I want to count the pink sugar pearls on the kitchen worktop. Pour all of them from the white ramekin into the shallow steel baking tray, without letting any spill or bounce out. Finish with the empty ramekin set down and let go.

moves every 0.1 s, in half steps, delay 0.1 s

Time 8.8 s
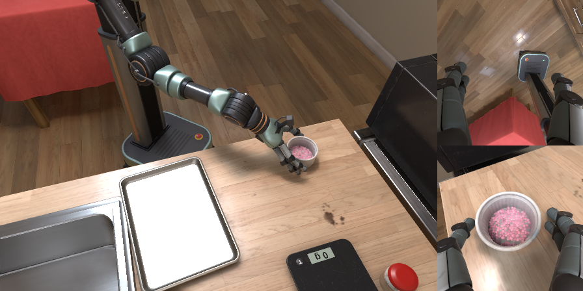C551 R559683390578562488485500401100t500441646i512558646m488558646e448646443 L557615573500600500452500412126t500575645i512426647m488426647e504525623

Rt500506500i500487500m500487500
Rt500504500i500487500m500487500
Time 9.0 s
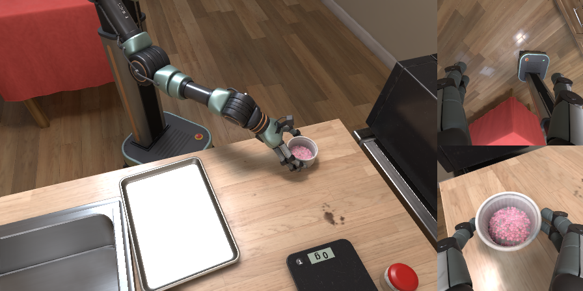C551 R559683390578562488485500401089t500445646i512551646m488551646e448646443 L557615573500600500452500412126t500575645i512426647m488426647e504525623

Rt500505500i500487500m500487500
Ri500500501m500495500
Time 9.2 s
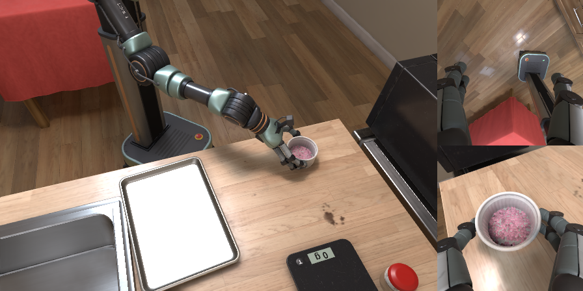C551 R559683390578562488485500401083t500445646i512546646m488545646e448646443 L557615573500600500452500412126t500575645i512426647m488426647e504525623

Rt500502500i500497500m500498500
Rt500511501i500492500m500493500
Rt500519500i500484498m500486499
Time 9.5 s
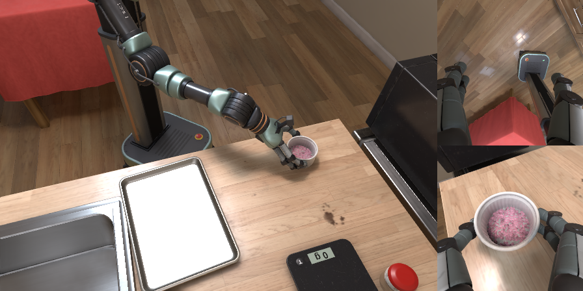C551 R559683390578562488485500401082t500446646i512546647m488545646e448646443 L557615573500600500452500412126t500575645i512426647m488426647e504525623

R497492501t500520500
R497486501t500523499i500480498m500481498
R492468498501496498500m500481498
